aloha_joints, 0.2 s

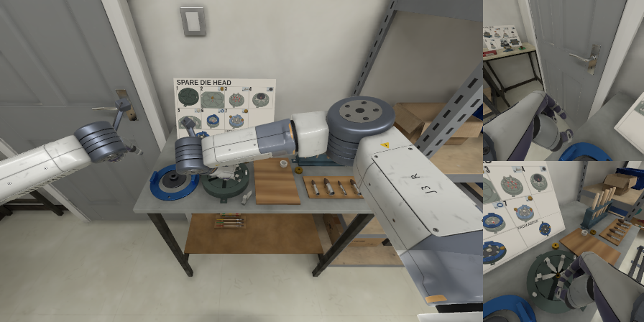R joints 96 -1 -105 90 -118 93 -12, 562 85 938, 37 33 -87, 44 -88 -15, 1, tips 15 35 124, 16 56 125, 6 45 64, -10 41 57, -22 41 51. L joints 73 66 -74 116 36 -87 131, 597 352 994, 54 -20 -82, -34 -94 0, 12, tips 15 -28 124, 15 -66 126, 7 -44 74, -10 -40 66, -21 -40 59. Torso joints 666. Base. Head 0 43. Camera 133 0 1383, 73 0 -68, 0 -100 0
[1.279, 1.144, -1.290, 2.030, 0.621, -1.513, 2.294, 0.12, 0.015, -0.028, 0.124, 0.015, -0.066, 0.126, 0.007, -0.044, 0.074, -0.010, -0.040, 0.066, -0.021, -0.040, 0.059, 1.674, -0.010, -1.829, 1.576, -2.065, 1.620, -0.209, 0.01, 0.015, 0.035, 0.124, 0.016, 0.056, 0.125, 0.006, 0.045, 0.064, -0.010, 0.041, 0.057, -0.022, 0.041, 0.051, 0.666, 0.000, 0.000, 0.000, -0.001, 0.752]

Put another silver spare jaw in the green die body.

[1.293, 1.144, -1.283, 2.030, 0.636, -1.522, 2.282, 0.12, 0.015, -0.028, 0.124, 0.015, -0.066, 0.126, 0.006, -0.044, 0.073, -0.010, -0.040, 0.065, -0.021, -0.040, 0.059, 1.610, -0.039, -1.774, 1.520, -2.134, 1.618, -0.273, 0.00, 0.016, 0.048, 0.120, 0.018, 0.042, 0.120, 0.006, 0.045, 0.063, -0.010, 0.043, 0.056, -0.022, 0.042, 0.050, 0.659, 0.000, 0.000, 0.000, -0.003, 0.751]
